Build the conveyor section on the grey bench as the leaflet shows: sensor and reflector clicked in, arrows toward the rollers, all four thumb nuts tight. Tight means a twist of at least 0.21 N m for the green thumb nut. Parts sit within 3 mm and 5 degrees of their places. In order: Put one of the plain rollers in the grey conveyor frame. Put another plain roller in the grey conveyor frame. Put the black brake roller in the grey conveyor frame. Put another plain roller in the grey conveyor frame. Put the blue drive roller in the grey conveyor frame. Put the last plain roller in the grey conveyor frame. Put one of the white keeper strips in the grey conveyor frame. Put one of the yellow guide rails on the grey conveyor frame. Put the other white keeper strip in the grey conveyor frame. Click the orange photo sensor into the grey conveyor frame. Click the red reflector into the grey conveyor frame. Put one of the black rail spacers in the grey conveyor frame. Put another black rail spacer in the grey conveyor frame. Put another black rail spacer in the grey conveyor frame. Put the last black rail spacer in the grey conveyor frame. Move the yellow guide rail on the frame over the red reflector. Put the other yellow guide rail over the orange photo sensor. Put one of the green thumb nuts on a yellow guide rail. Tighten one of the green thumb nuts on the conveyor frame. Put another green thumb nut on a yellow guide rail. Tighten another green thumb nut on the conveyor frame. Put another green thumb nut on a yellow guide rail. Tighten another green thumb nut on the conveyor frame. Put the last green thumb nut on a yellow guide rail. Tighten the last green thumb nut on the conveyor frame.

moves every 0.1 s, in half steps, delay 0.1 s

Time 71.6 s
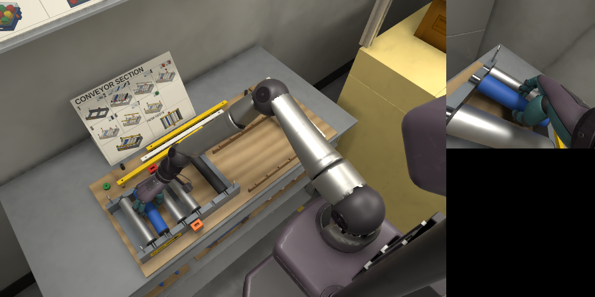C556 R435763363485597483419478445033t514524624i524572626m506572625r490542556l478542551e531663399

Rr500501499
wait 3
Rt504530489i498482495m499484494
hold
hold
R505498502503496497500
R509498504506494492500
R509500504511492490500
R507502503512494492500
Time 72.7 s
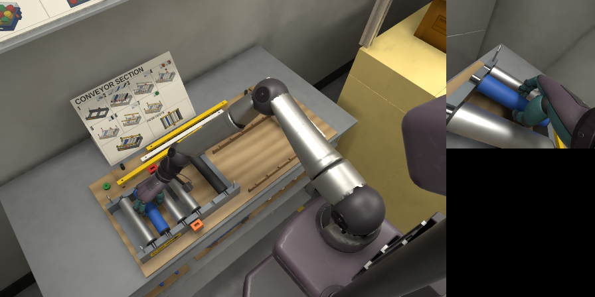C556 R436763363486598485420480443033t514524624i524572626m506572625r490543556l478542551e530661398

R504500502513496495500
R504500500512498497500t505529491i497483496m500484495
R504500500510500498500
hold
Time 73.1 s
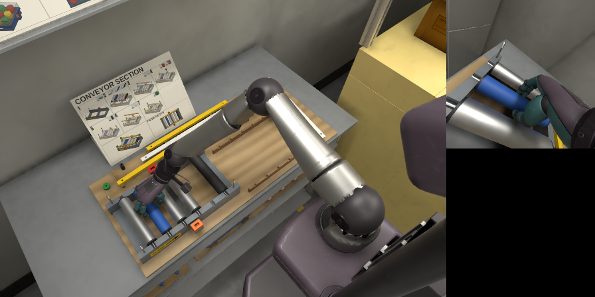C556 R436764363491599491421487440033t514524624i524572626m506572625r490543556l478542551e527658395

hold
Rt504527491i498483495m499485494
Rt504526492m499485495
hold
Rt503520494i499488497m500489496
R504500502t501507499i500496500m500496499
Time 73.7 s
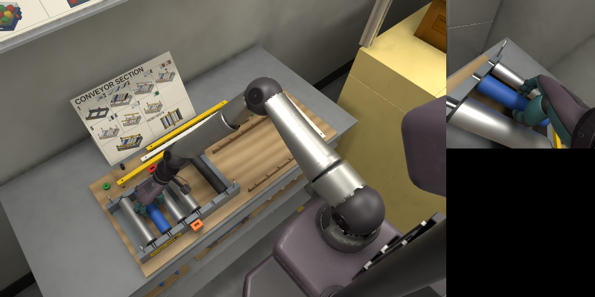C556 R436764363491599493421489440034t514524624i524572626m507573625r490543556l478542551e526656394

R504500502500500500500t500499500i500501500m500501500
Rt500497500i499503500m500503500
Rt500497500i499503500m500503500
Rt500497500
Ri500501500
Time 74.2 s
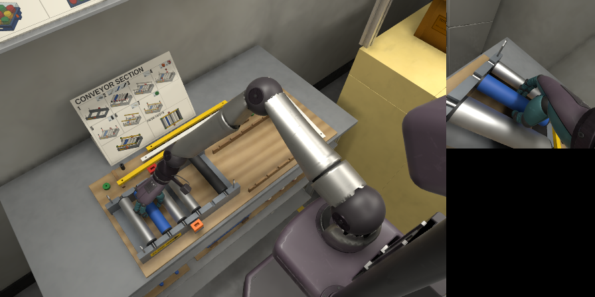C556 R436764364491599493421489440039t515522624i523576626m507576626r490543556l478542551e526656394

Rt500496500i500499500
Ri500499500m500502500
Rt500495500
hold
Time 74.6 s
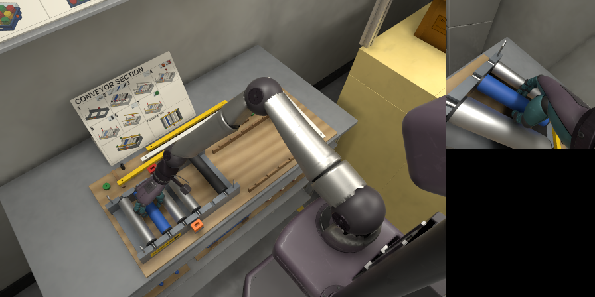C556 R436764364491599493421489440039t515522624i523576626m507576625r490543556l478542551e525656394

Rt499494500
hold
Rt499493500m499502500
hold
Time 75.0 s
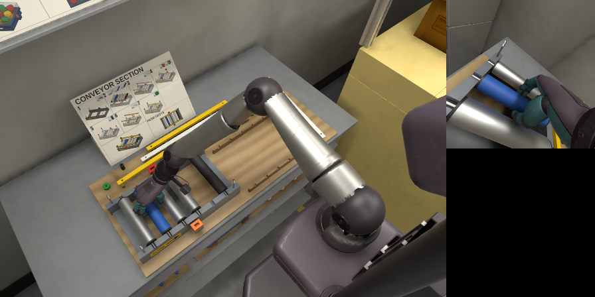C556 R436764364491599493421489440040t514522624i523576626m507576625r490543556l478542551e525656394

hold
Rt500493501
hold
R504490502t500493501m500503501
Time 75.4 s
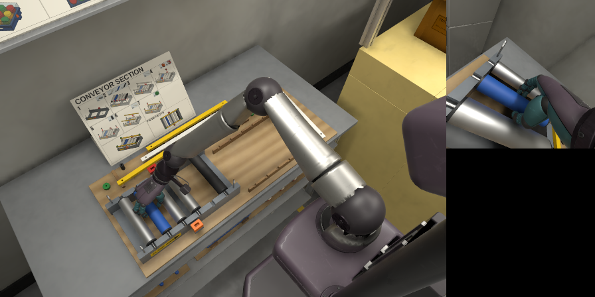C556 R436764363491599493421489440041t514520624i523575626m506577625r490543556l478542551e525656394

R505468502t500493500
R509438504500500500500m501502500
R516404509501500498500m501497500
R533390519503500497500t501505500i500497499m500497499r500498510l501497508
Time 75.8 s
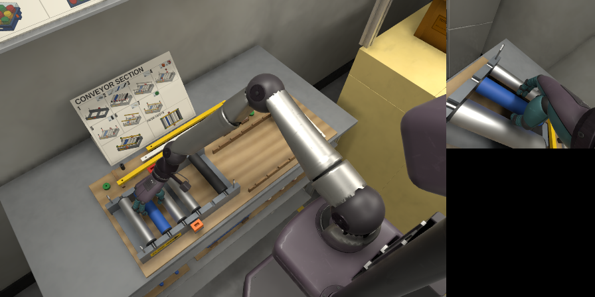C556 R437758364492599494421489440048t514515624i523575626m506579626r490543556l478542551e526653394

R556392537t502515499i500494499m500494499r500498508l501497507
R581412554504500495500t501504501i501500500m500498500r500498508l501498507
R600438570502498495500l500500502
R613464580502498495500r500500502l500500502e588452518
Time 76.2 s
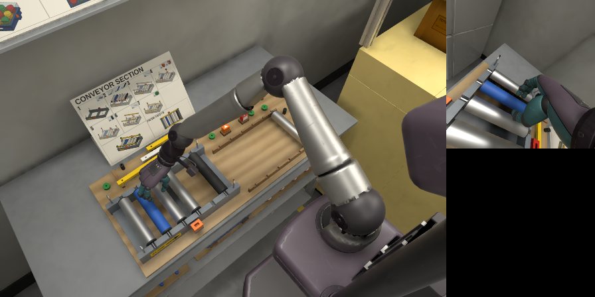C556 R445742370493600496421492440036t515522624i524573625m506574625r490540565l479539559e535638393

R620488584502498495500l500500501
R624502585
R624510585502500496500
R624514585502500496500
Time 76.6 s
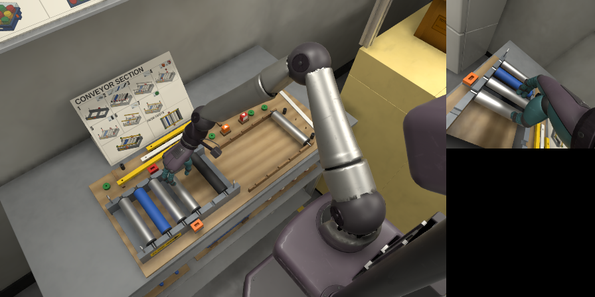C556 R464740384496600497421495439041t515519625i524575626m507575626r490540566l479539560e549631397

R624516585502500495500
R622518584
R622518584502498495500
R621518586
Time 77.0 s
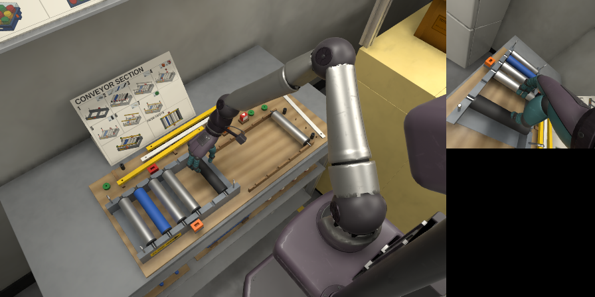C556 R483743398498600498421497439041t515519625i524575626m507575626r490540566l479539560e564631400

R623516587
R623518587502500496500e570510506
R624518585e565510503
R622518584503500497500
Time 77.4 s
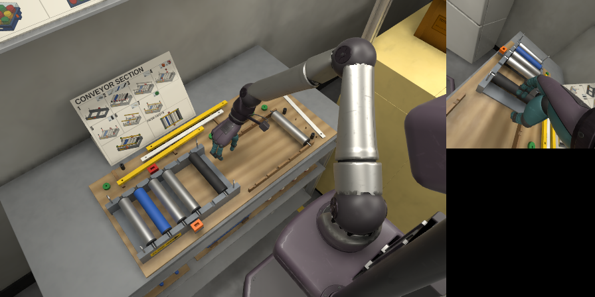C556 R503746412499600499421499438041t515519625i524575626m507575626r490540566l479539560e577633402

R622518584
R621518586503500497500t500499500i500501500m500501500
R621520586502500496500
R622520584502498495500
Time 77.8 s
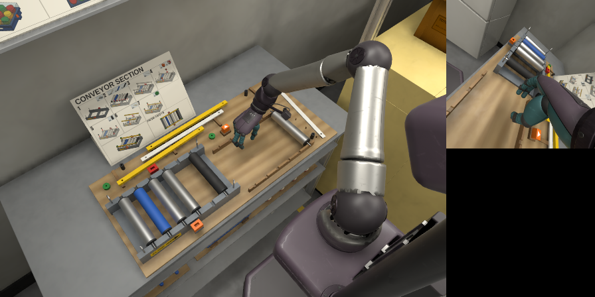C556 R522749426500600501421500438042t515519625i524575626m507575626r490540566l479539560e587636403

R622520584
R622520584504500495500
R622522584504500495500
R620522584504500495500
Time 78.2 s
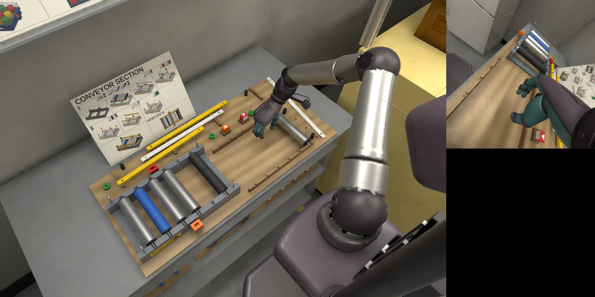C556 R541752440502600502422503438042t515518625i524576626m507576626r490540566l479539560e594641404

R620524584504498495500
R610526577505498494500
R597526566
R574526549502500495500
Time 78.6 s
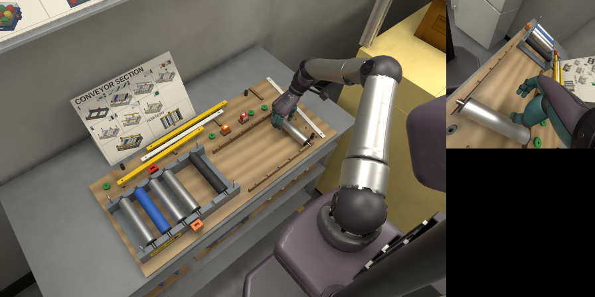C556 R560756454505600504422506438042t515518625i524576626m507576626r490540566l479539560e599649405

R546528530
R525524513502500496500
R510516502
hold
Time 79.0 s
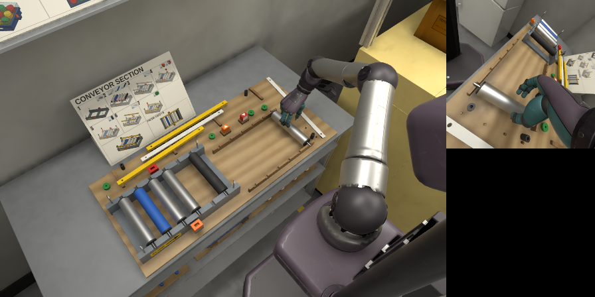C556 R568761459506600505422508438042t515518625i524576626m507576626r490540566l479539560e600656407

hold
R499500497
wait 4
R497498497
R495498496
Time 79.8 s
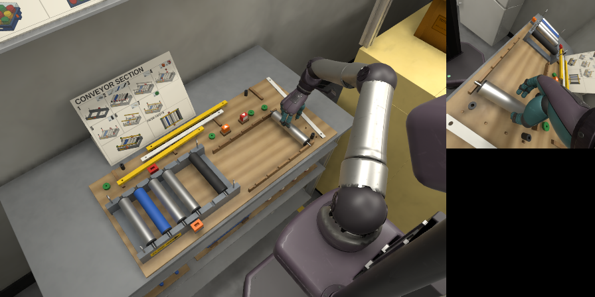C556 R568761459507600505422509438042t515518625i524576626m507576626r490540566l479539560e600657407

hold
hold
hold
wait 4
R499516497
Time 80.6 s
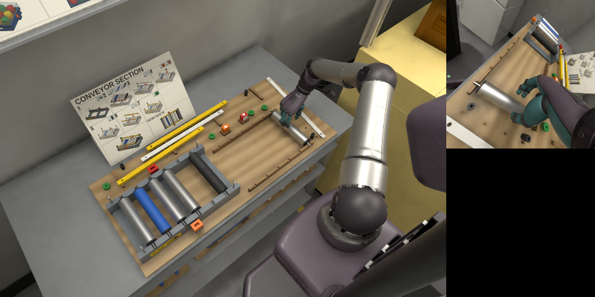C556 R567761459507600505422509438042t515518625i524576626m507576626r490540566l479539560e600657407

R499534497
R500544496
R500540496
R500534496
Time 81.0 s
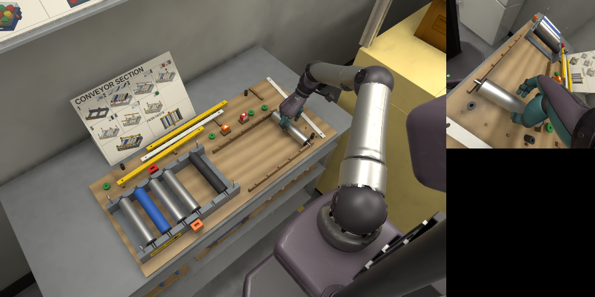C556 R567767459507600505422508437042t515518625i524576626m507576626r490540566l479539560e600660408

R499530497
hold
hold
R501502498
